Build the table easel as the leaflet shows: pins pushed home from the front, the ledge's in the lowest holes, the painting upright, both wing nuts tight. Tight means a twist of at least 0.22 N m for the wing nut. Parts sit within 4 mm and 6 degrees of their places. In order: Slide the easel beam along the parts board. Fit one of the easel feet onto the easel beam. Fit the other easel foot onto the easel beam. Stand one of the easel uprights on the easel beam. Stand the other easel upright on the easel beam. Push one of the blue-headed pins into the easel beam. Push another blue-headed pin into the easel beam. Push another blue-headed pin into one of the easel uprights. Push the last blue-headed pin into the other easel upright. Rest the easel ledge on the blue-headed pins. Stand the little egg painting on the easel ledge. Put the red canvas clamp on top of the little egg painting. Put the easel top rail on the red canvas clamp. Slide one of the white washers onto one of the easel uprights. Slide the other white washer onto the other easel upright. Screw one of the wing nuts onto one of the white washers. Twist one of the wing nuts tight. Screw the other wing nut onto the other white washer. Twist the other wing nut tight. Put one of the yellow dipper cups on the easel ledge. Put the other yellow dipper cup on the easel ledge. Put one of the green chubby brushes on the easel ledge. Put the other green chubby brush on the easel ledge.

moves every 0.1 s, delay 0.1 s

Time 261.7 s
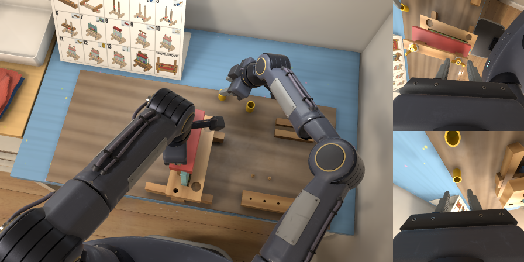C570 R519769383455587521458500409042e570693300 L487718314500600500513500401041e449631252

L499499499500467500500
hold
hold
hold
hold
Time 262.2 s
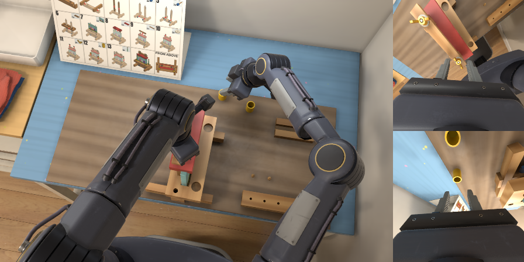C570 R520769383455587521458500409042e570693300 L487718314500600500558500419041e455633248

L500499499500500499460
L500499500500503499500
L499500500500520500500
L499500499500540500500
L499500499500551500500
L499500499501554500500
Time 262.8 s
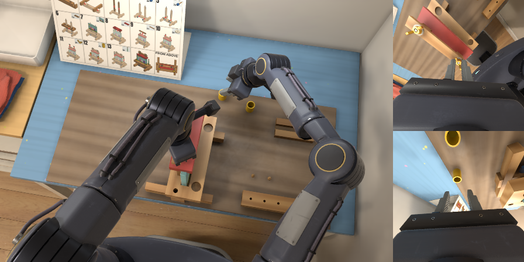C570 R520769383455587521458500409042e570693299 L488718315500600500533500406007e452632250

L499500499501555500500
L499500499500555500500
L499500499500555500500
L499501499500555500500
L499501499500554500500
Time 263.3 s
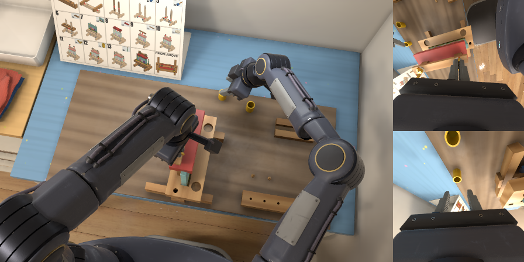C570 R520769383455587521458500409042e570693299 L488718314500600500440500420003e442630257

L499501500500554500500e492500510
L499501500500555499500
L499502500501555499500
L499502500501555499500
L499502500501551500500
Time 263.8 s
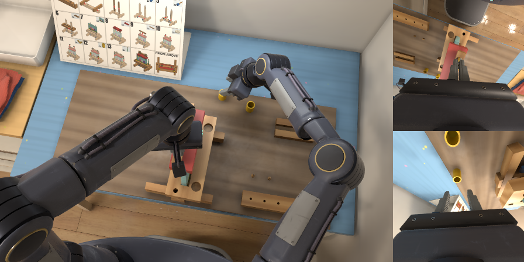C570 R519769383455587521458500409042e570693300 L488718314500600499400500504003e436630263

L500502500501533500500
L500502500501513499500
hold
hold
L500502500501510499500
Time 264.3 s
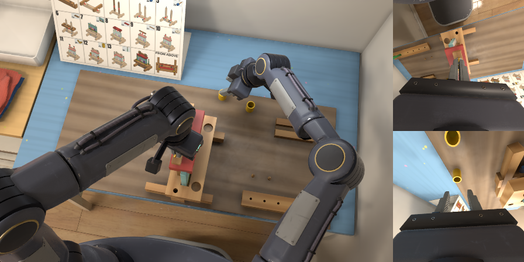C570 R519769383455587521458500409042e570693300 L487718314500600499413500550003e434631265

L500502500501517499500
L500502500501514499500
hold
hold
hold
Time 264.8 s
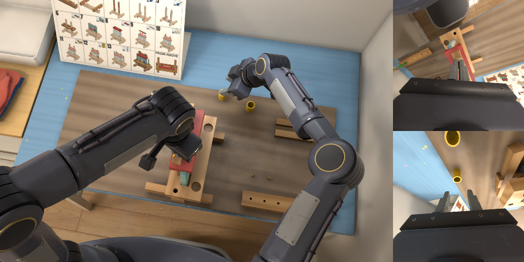C570 R519769383455587521458500409042e570693300 L487718314500600499422501563003e433631266

L501502500501501499540
L501502500501501499540
L501502500501501499540
L500502500501501499540
L500502500501500499540
L499501499500500500540
L500499499500500500500
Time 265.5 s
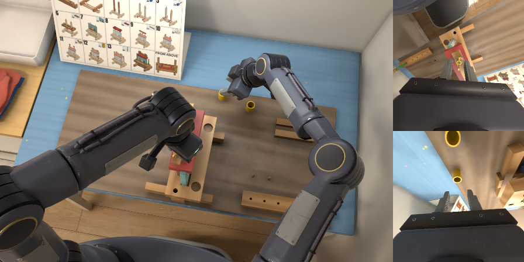C570 R520769383455587521458500409042e570693300 L488719315500600499423500564034e433631266

hold
hold
hold
R499501500 L498498499
R497512502500499500500 L496487499
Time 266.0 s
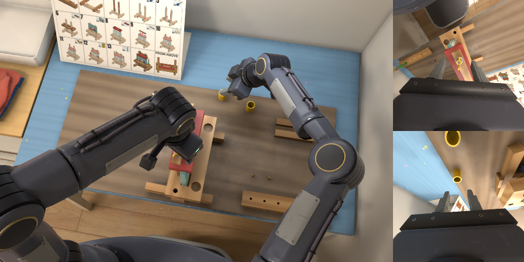C570 R520769383455587521458500409042e570693299 L488719315500600499423500564060e433631266

R495523503 L491477499
R494530503e496525507 L475479501
R495529502 L458489503
R496525500 L449496503
R497519500 L446498503
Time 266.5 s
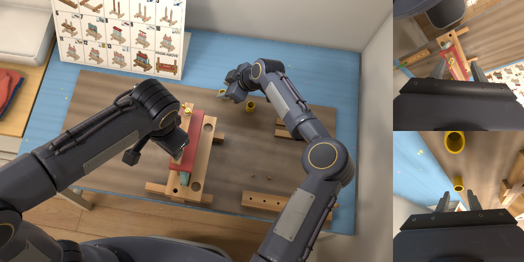C570 R518780384454587521459500409042e568702302 L478712315500600500423500564060e424630263

R498510500 L446500503
L446501503
L447503503
L446504502
L447506503
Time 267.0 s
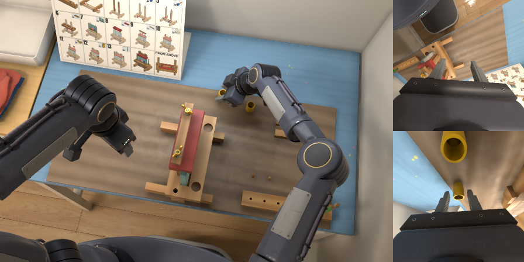C570 R517785385454587521459500409042e567705303 L451712317501600500423501564060e406631256

L447507503
L449509503
L450510503
L456509503
L464506503
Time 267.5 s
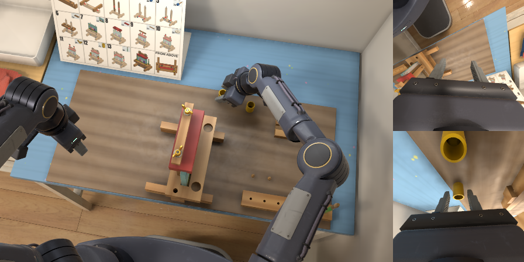C570 R517785385454587521459500409042e567705303 L424717319500600499423501564060e397634250

L480502501
hold
hold
hold
hold
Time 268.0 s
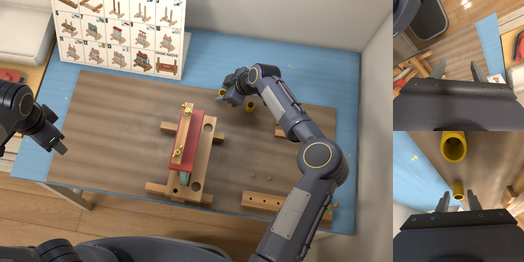C570 R517785385454587521459500409042e567705303 L414718320500600499423501564060e395634248

hold
L501500499
L502500499
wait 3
R500499499500500500460
R500499499500500500460
R500499499500500500460
hold
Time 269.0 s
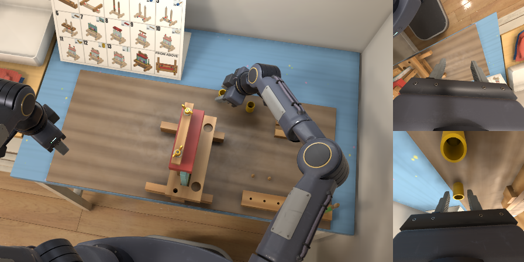C570 R517785385454587521459500409042e567705303 L414718320500600499423500563060e396634248

hold
R500499499500500500471
hold
hold
R499491495
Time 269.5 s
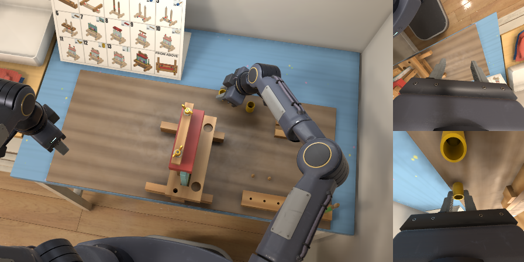C570 R517785384454587520459500409025e567705303 L414718320500600499423500563060e396634248

R496476488
R493462478
R491455470
R491455465500501501500
R490456462
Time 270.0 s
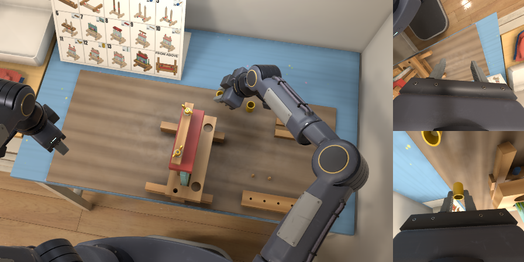C570 R514770375455587521459501409025e571692298 L414718320500600499423500563060e396634248

R489460459499501501500
R486466455
R484475455499500501500
R484486459
R487493470
